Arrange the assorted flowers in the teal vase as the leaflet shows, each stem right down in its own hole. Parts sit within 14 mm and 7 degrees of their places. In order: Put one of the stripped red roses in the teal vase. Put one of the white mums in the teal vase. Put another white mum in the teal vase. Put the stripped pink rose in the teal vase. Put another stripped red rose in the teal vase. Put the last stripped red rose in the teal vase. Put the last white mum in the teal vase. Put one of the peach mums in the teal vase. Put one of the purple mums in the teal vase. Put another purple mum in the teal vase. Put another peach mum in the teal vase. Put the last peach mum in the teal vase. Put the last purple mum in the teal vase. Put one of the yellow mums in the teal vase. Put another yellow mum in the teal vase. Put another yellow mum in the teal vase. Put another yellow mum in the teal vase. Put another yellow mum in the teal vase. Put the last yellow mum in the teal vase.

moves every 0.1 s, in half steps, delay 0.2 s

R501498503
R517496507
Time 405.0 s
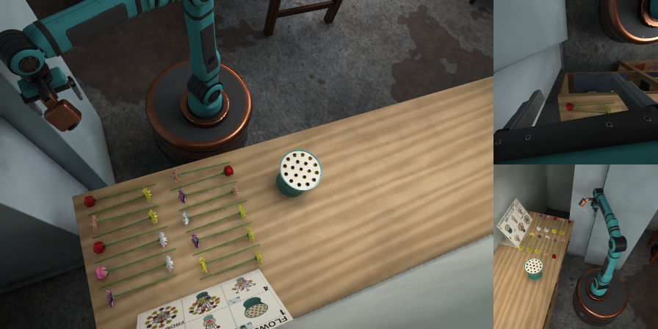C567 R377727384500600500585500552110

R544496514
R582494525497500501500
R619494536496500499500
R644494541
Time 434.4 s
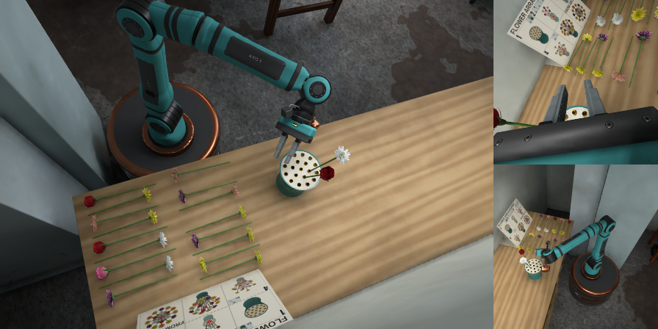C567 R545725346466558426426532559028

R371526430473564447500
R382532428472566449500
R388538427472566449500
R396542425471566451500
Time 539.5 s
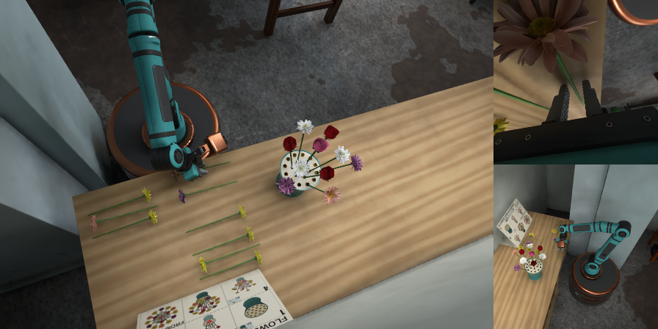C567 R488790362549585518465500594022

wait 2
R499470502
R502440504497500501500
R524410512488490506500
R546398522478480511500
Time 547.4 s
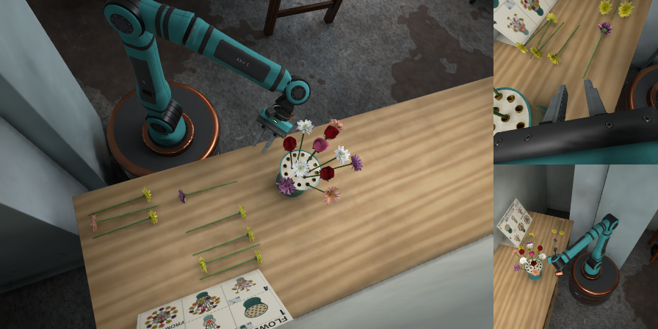C567 R531751366458569441419501558028

R363520442525516471500
R373518444523516474500
R379518446522516476500
R386516448519514476500
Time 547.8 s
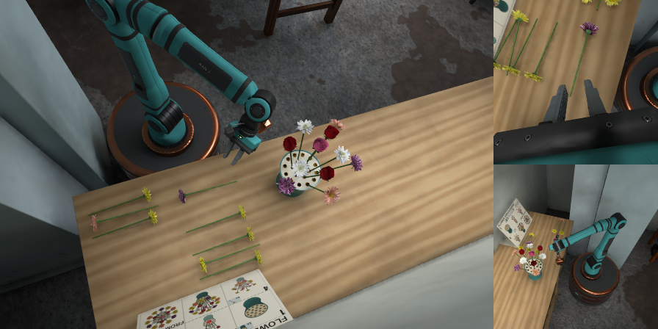C567 R509754357465582455425504566028

R389516450519514476500
R390516451518514478500
R393514450518514478500
R393514450518516478500
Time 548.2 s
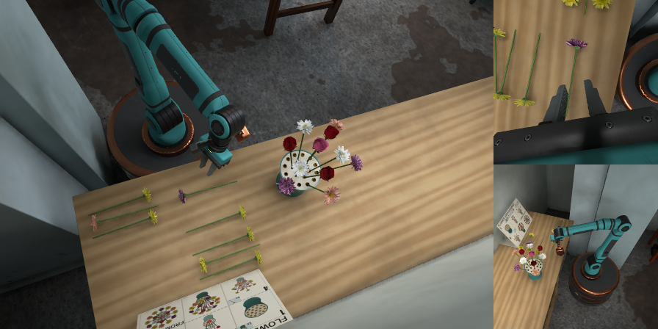C567 R488758347476592470432506573028

R393514450518516478500
R392516449518516478500
R390516448518514478500
R387518446518514478500
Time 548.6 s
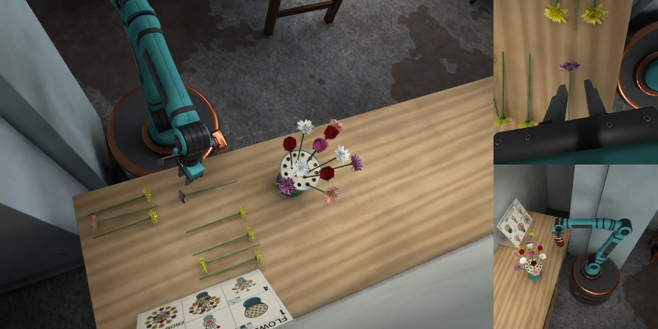C567 R470761339487598482440506580028

R383518444519516476500
R378520440520516475500
R372522438519518472500
R365526435520518470500
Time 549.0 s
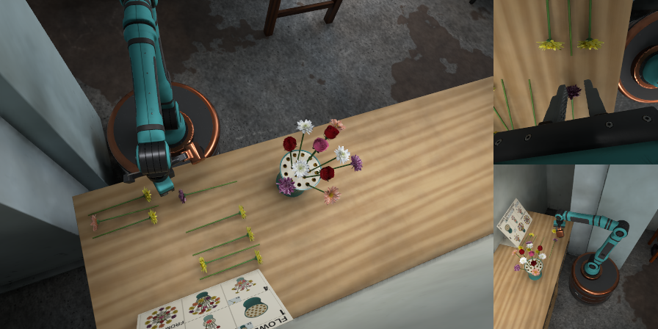C567 R452764330500600493447506585028

R360528432522518469500
R366532434520518470500
R380534441519516472500
R418540460515512481500
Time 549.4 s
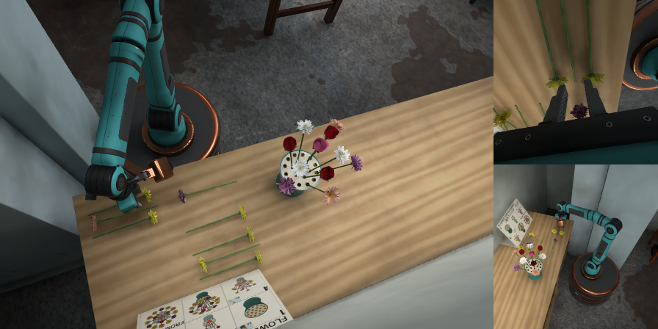C567 R431768320517598504457504590028

R454542478510506490500
R483530493
R496516499501500498500
hold
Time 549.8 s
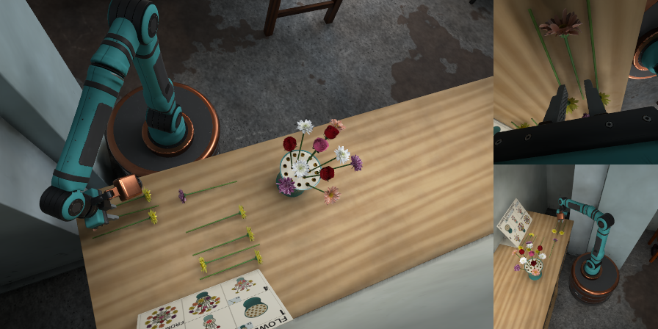C567 R416774312530595511464500593028

hold
hold
hold
hold
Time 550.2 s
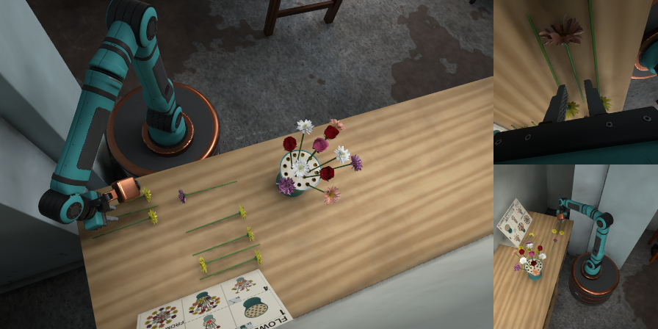C567 R415777312531594512464500593028

hold
R504496505
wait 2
R503498502
R502498501
hold
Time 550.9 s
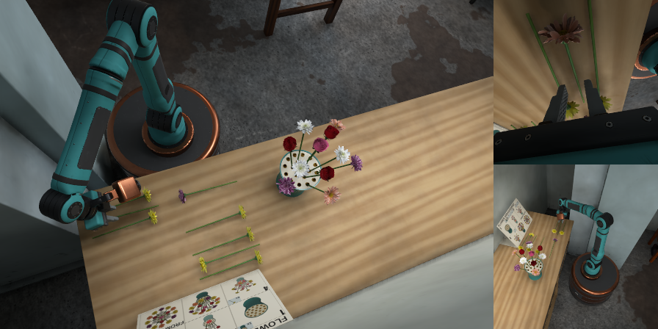C567 R416777312531594512464500593028

hold
R505512506
R510530507
R516548511
R519558511
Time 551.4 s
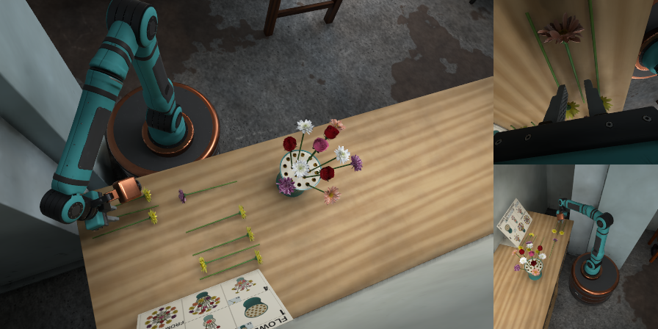C567 R416777312531594512464500593028

R519554511
R518546510
R512532508
R508520506
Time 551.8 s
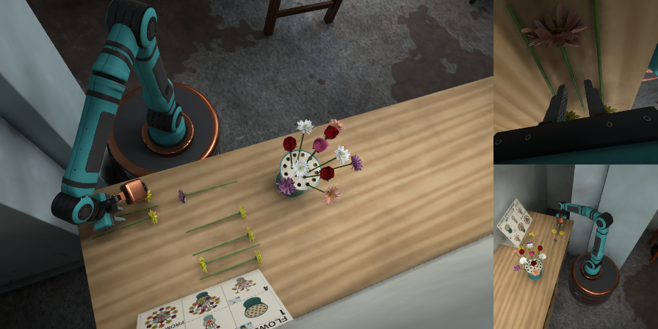C567 R419787313531594512464500593028

hold
hold
hold
hold
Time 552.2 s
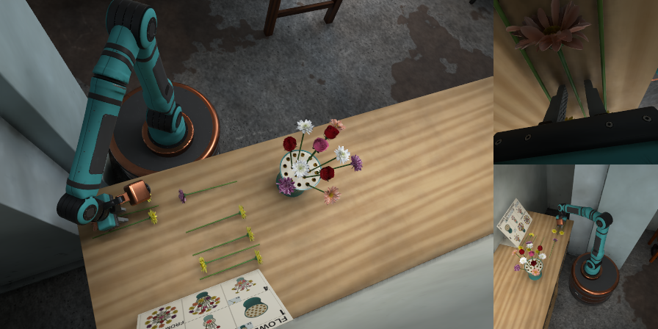C567 R420791314531594512464500593028

R501498503500502500478
hold
hold
hold
hold
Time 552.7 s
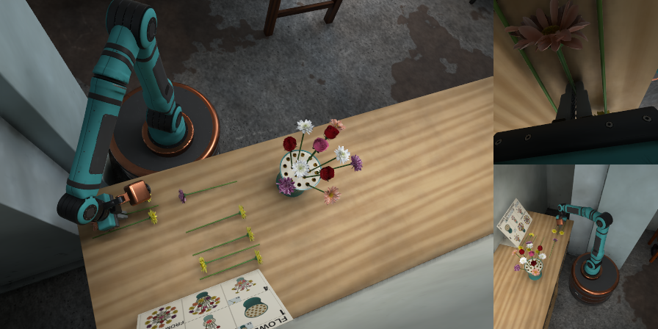C567 R420791314531594512465500594004

hold
R499472502
R502446504502500501500
R521424512512510501500
R543418522527522499500
R571422535546536500500
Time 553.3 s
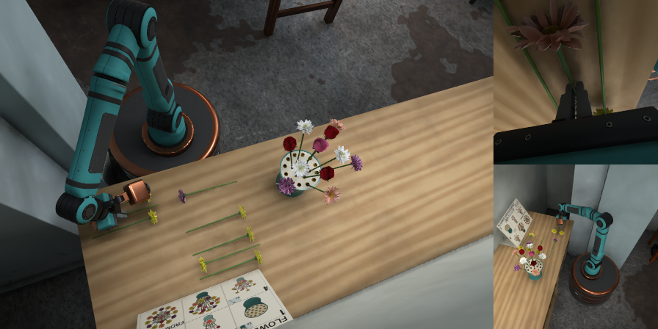C567 R420787314531594512465500594004

R590426545559546499500
R606430551568552501500
R613434554570554500500
R618436555573556500500
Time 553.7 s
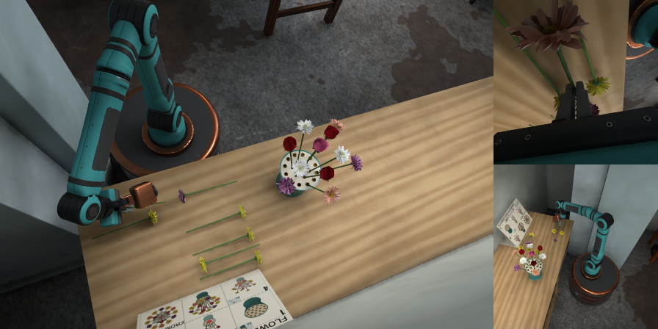C567 R429775318534590525481480596004

R618438555573556500500
R619438553573556500500
R620438551573556500500
R620438549575554501500
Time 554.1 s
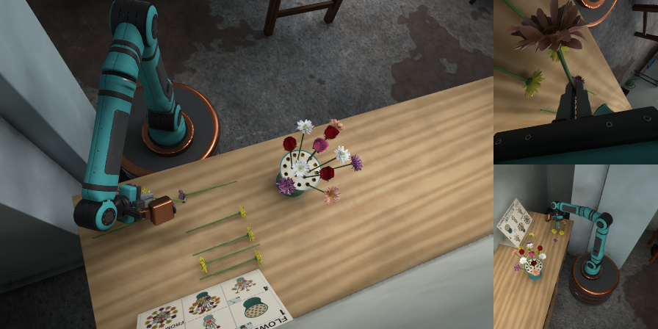C567 R446766326544578544507448585004

R620438549575554501500
R619438546576554499500
R620436544576554499500
R619436543576554499500
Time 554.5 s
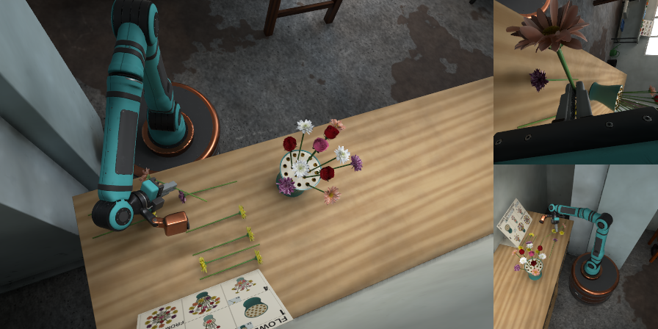C567 R468755334561555557532417546004

R620436541575554501500
R618438540575554501500
R616438539578554500500
R614438535578554500500
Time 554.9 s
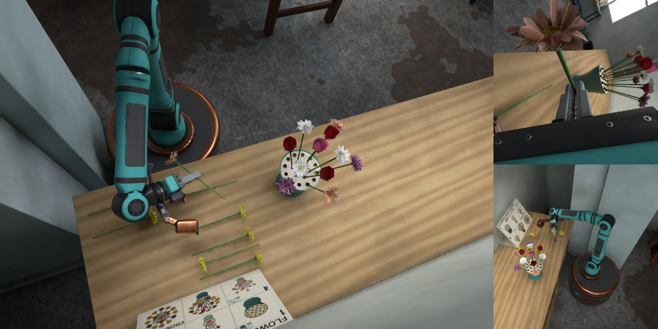C567 R487745341578531554539408497004

R613438534578552500500
R611440533576552499500
R611442533577552497500
R609444532579552499500
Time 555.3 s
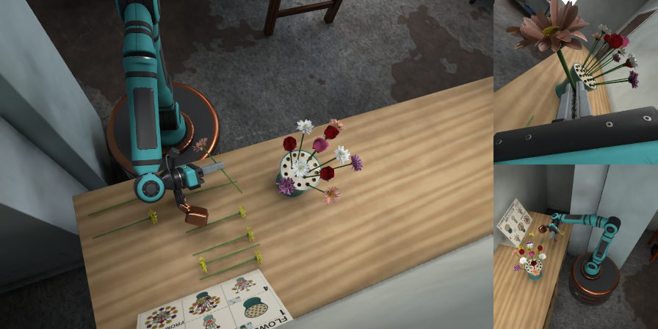C567 R506735347591512539532420449004

R606446530579552499500
R604450528579550499500
R600456528577550497500
R591466524572546498500
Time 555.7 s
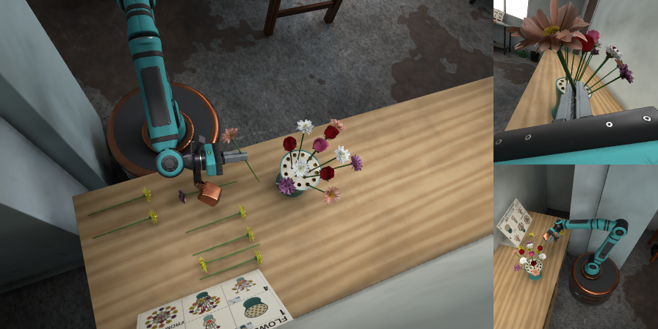C567 R524726352599500514513451414004

R578478520563540497500
R561498513544528499500
R544516506527518499500
R525518503
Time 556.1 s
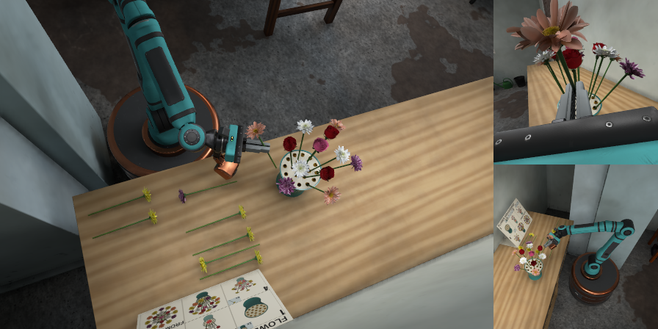C567 R540720356599499489489490401004

R510512502
hold
hold
hold
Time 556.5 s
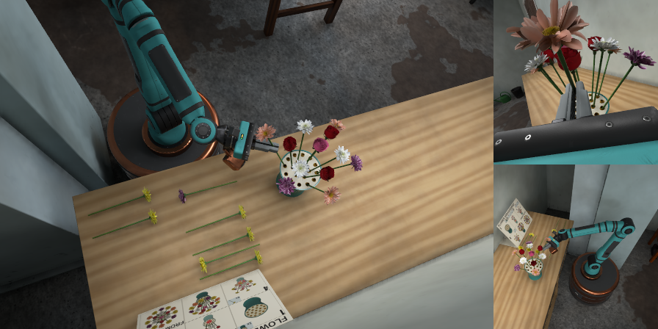C567 R546722356598500481481501402004

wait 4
R497498501
hold
hold
hold
R501502503
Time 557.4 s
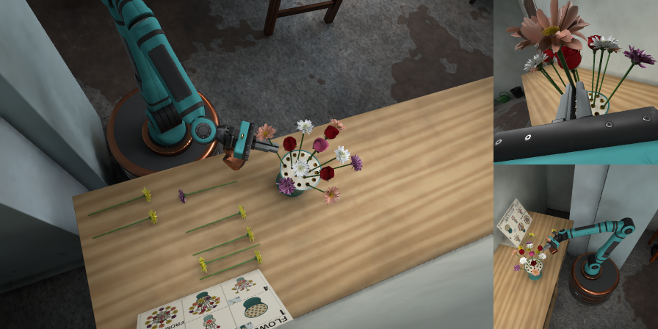C567 R546723356598500481481502402004

R503506502
R509516501
R516528499
R521544498
R527554497
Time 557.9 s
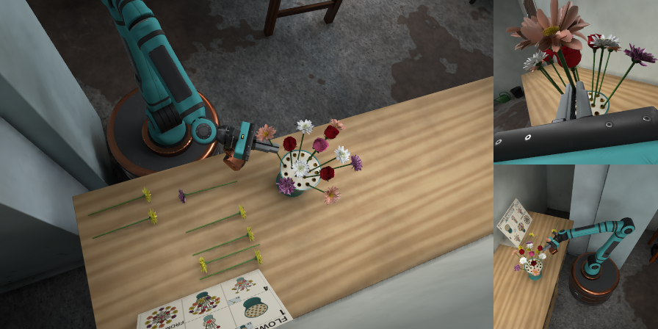C567 R547724356598500481481502402004

R528558498
R528556498
R521544498
R514528500
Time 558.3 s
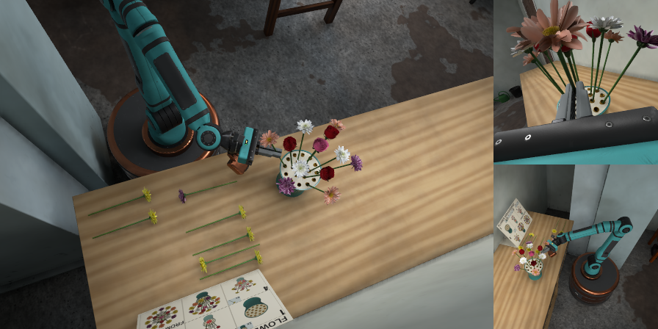C567 R551732356598500481481502402004

R506514502
hold
hold
hold
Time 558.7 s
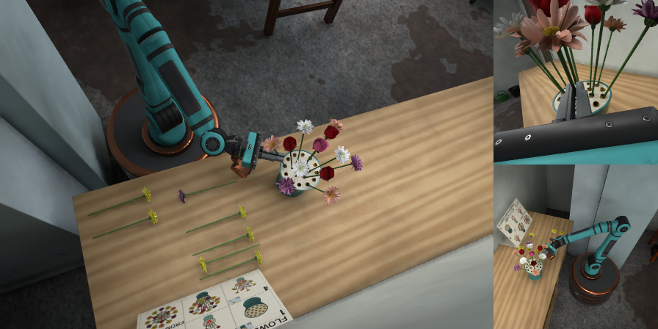C567 R554738355598500481481502402004

R499498502500500500524
hold
hold
hold
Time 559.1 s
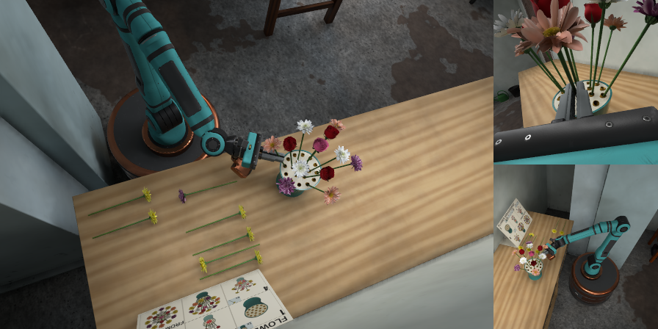C567 R554739355598500481481502402016

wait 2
R474504506
R446510511496500499500
R422516514478494500500
R414520511457486502500
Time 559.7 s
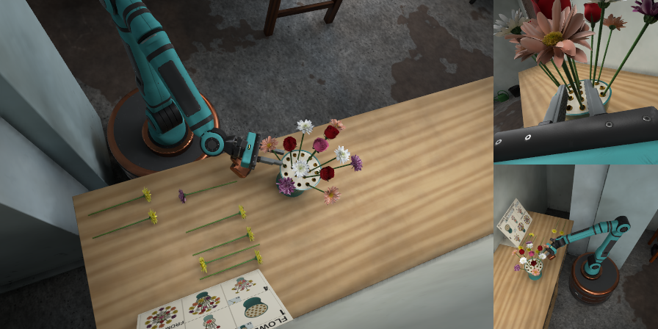C567 R552739355598500481481502402028

R418522506439480504500
R424520504426474505500
R431520501419472505500
R436520502417470504500
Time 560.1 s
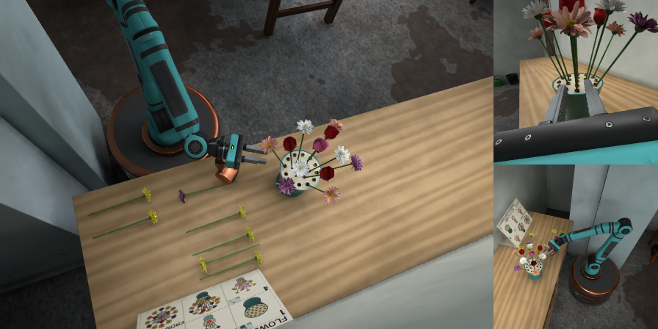C567 R540742357599498487487483402028

R440522499417468504500
R442524496417466504500
R445526496417464504500
R446526494418464502500
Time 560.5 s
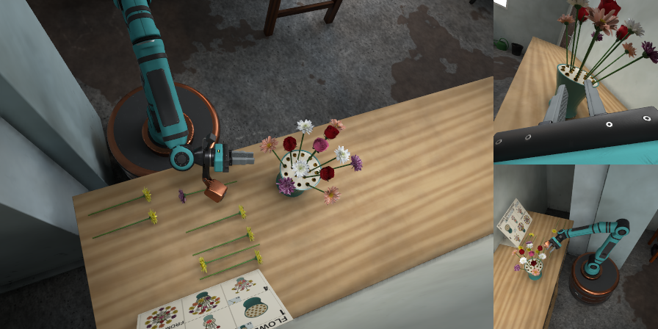C567 R529746357600500506504436423028

R448526491418462502500
R448528488421460501500
R449528486421460501500
R449530486421458501500
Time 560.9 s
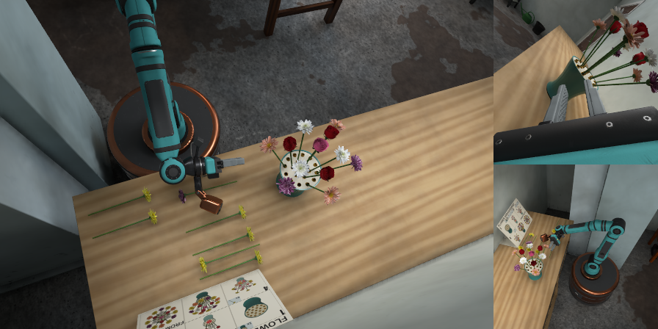C567 R520751356597509524518409462028

R450530485421458501500
R449530482423456503500
R450530480423456503500
R449528479424454504500
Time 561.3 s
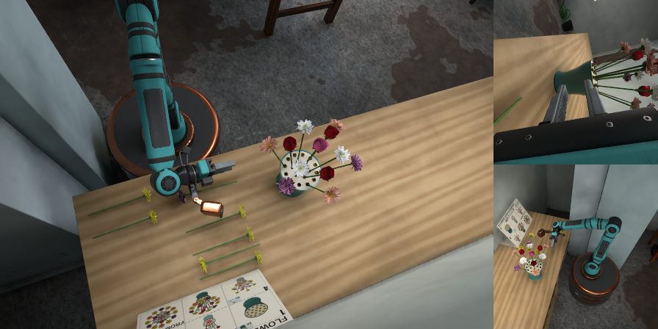C567 R512756353589524539522403510028

R449530479424454504500
R448530476424454504500
R448530476423454505500
R449528475425454506500
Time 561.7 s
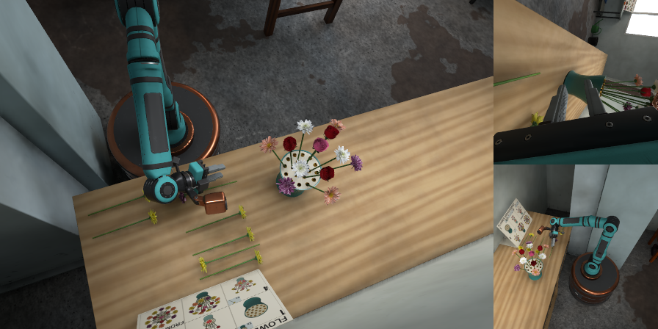C567 R504760350579541545516415550028

R449528475425452506500
R451528473425452506500
R452528471425452506500
R454530471427454508500
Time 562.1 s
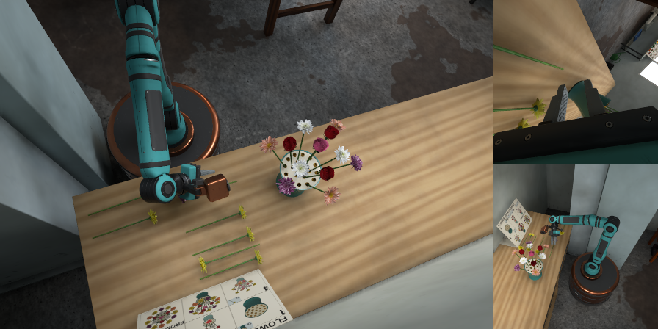C567 R495766345565565540498449586028

R459532474434456508500
R469532478442462506500
R485534487458472505500
R501536496473482503500
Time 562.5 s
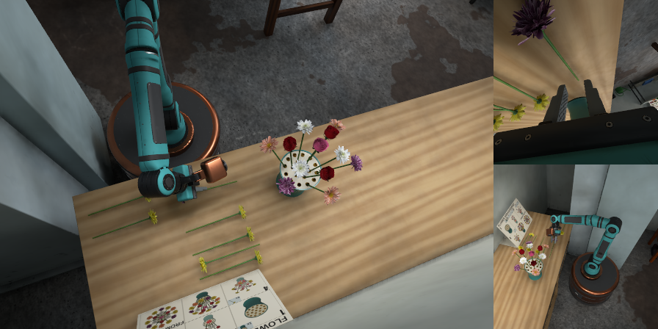C567 R488772340553580526475486596028

R506528502
hold
R501504503497500501500
hold
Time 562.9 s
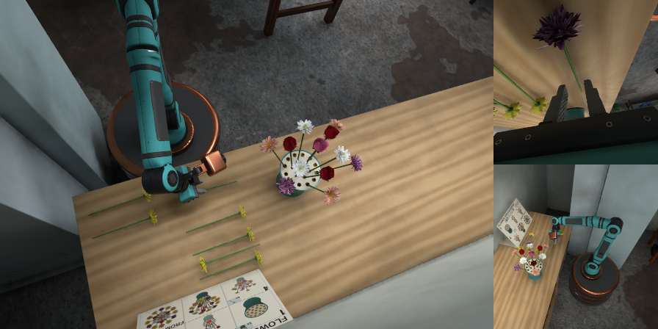C567 R487777339550585519465499594028

hold
hold
R509510504
R517524507
R528542509
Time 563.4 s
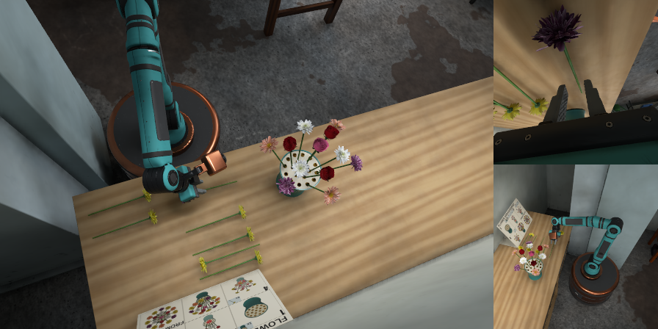C567 R487778339549585518465500594028

R533552513
R530552513
R525542513
R516528509
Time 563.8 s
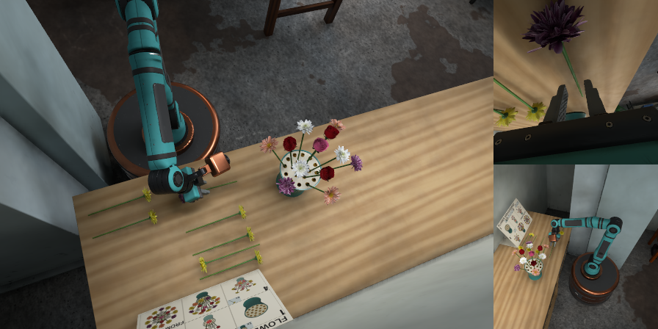C567 R491783340549585518465500594028

R511516505500500500500
R505508503
R503502502
hold
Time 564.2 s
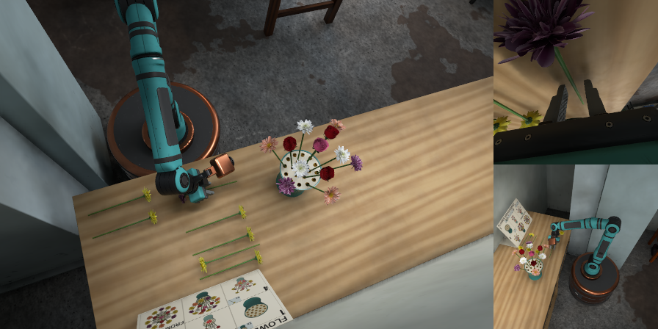C567 R495789342549585518465500594028

hold
hold
R499498502500500500478
hold
hold
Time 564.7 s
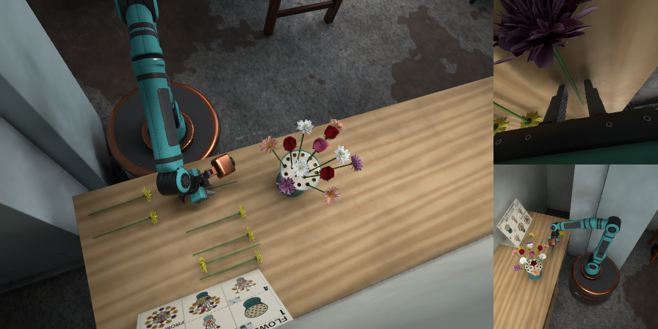C567 R495790342549585519465500594028

hold
hold
hold
R499472502
R502444504497498501500
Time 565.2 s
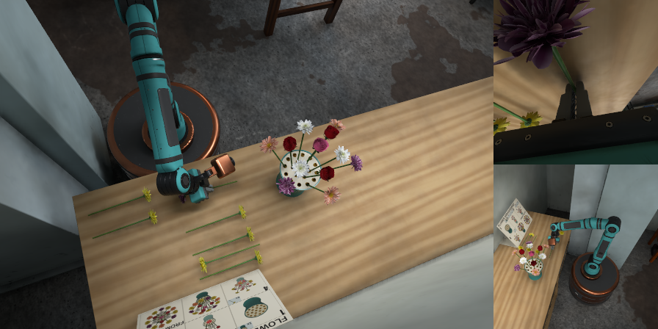C567 R495790342549585519465500594004

R506414516483490507500
R513402534463478515500
R523404548448468522500
R536410554439462526500
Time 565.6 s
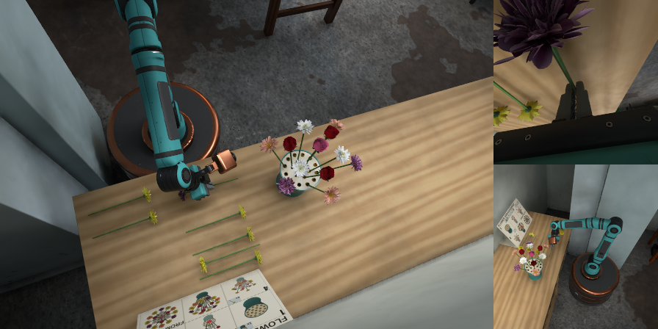C567 R496781343547587516462503592004

R544420552437462527500
R551426550440462527500
R555430548444464525500
R556434546445466523500
